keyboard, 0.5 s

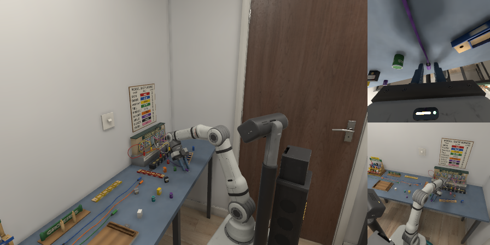R 7 606 1070, 39 78 -49, 78 0 62, 26. Base. Camera 622, 0 27 96, 100 1 0

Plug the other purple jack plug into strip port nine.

> f3 x26
